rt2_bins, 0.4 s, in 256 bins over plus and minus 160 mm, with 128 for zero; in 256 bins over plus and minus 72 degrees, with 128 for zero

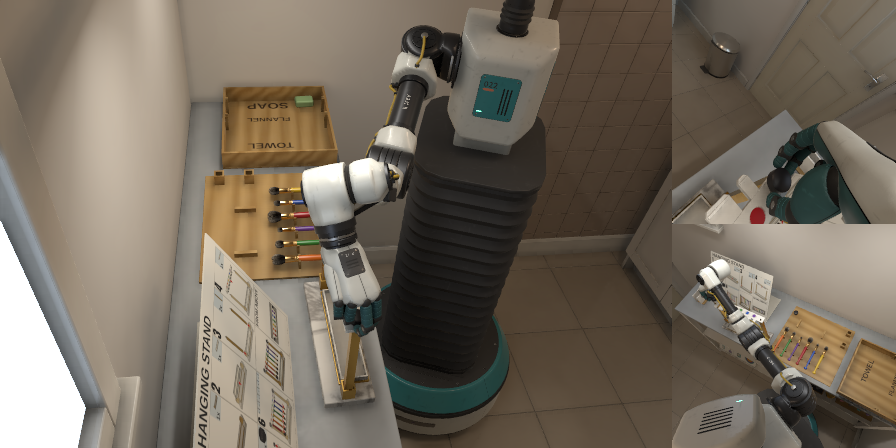R 674 -176 257, 0 0 -100, 76 65 0, 26, tips 15 26 124, 24 68 125, 6 67 126, -10 40 65, -22 39 59. Base. Camera 1276 -101 1016, -72 -15 -68, -25 97 6

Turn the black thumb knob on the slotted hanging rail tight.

0 127 129 128 129 128 129 203 129 131 128 128 123 128 128 123 128 128 128 128 128 128 128 128 128 128
